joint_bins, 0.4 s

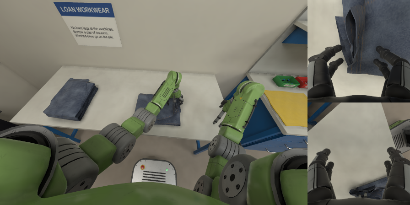R joints 30 -13 85 39 124 143 -56, 457 -411 119, 0 0 -100, -86 51 0, 126, tips 19 -74 146, 18 74 146, -18 75 146, -18 -74 146. L joints -29 43 5 56 146 122 78, 582 -117 58, 0 -17 -99, 0 99 -17, 78, tips 19 47 147, 18 -47 147, -18 -48 147, -18 47 147. Torso joints 695. Base. Camera 105 4 730, 56 5 -82, 9 -100 0

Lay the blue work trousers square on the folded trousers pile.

128 128 128 128 128 128 128 255 128 128 128 128 128 128 128 128 128 128 128 128 119 141 120 115 137 113 144 159 128 128 128 128 128 128 128 128 128 128 128 128 128 128 128 128
